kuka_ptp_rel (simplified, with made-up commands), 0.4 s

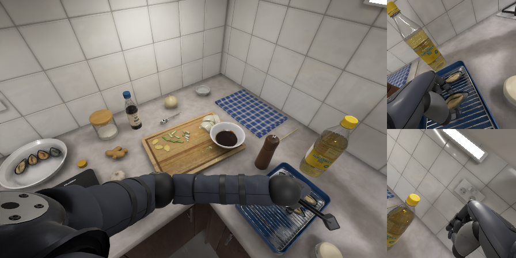R joints 78 70 -73 121 34 -70 69, 586 -329 317, 40 -8 -91, 89 -20 40, 0, tips 21 44 80, 17 48 125, 6 44 74, -10 40 66, -22 39 60. L joints 39 1 -69 91 14 -71 53, 470 -161 57, -3 -16 -99, -91 41 -3, 18, tips 16 -22 124, 15 -67 126, 6 -45 64, -10 -42 58, -22 -41 52. Torso joints 847. Base. Head 25 46. Camera 123 33 650, 63 30 -72, 42 -91 0

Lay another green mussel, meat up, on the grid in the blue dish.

R: PTP_REL {A1 -0.02, A2 0.05, A3 0.00, A4 -0.01, A5 0.01, A6 0.07, A7 -0.01}
L: PTP_REL {A1 -0.62, A2 -1.07, A3 -0.99, A4 -3.48, A5 0.02, A6 3.33, A7 -1.50}
L: GRIP(3.4)
